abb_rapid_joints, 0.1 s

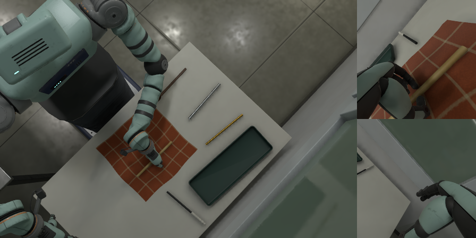R joints 80 100 -42 120 117 -93 74, 472 -324 408, 0 0 -100, 100 0 0, 81, tips 13 -10 103, 18 89 104, 3 90 105. L joints 43 12 -52 89 29 -96 93, 496 -9 0, 0 0 -100, -100 0 0, 9, tips 14 -24 90, 15 -53 91, 5 -37 57. Torso joints 199. Base. Camera 580 39 1451, -9 9 -99, 72 70 0
T_ROB_R: MoveAbsJ [80.3,99.9,-42.4,119.6,116.7,-92.6,73.5], vmax, fine, tool0;
T_ROB_R: g_MoveTo 80.6;
T_ROB_R: Set_thumb [12.6,-10.3,103.3];
T_ROB_R: Set_index [17.8,89.0,104.3];
T_ROB_R: Set_middle [3.4,89.6,105.3];
T_ROB_L: MoveAbsJ [43.1,12.3,-51.9,88.9,28.7,-95.9,93.1], vmax, fine, tool0;
T_ROB_L: g_MoveTo 8.6;
T_ROB_L: Set_thumb [14.3,-23.8,90.2];
T_ROB_L: Set_index [14.7,-53.2,91.4];
T_ROB_L: Set_middle [5.2,-36.8,56.6];
Set_torso [198.7];
Set_base [0.0,0.0,0.0];

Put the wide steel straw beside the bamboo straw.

T_ROB_L: g_MoveTo 8.4;
T_ROB_L: Set_thumb [14.3,-24.0,90.2];
T_ROB_L: Set_index [14.4,-54.0,91.2];
T_ROB_L: Set_middle [5.2,-36.8,61.6];
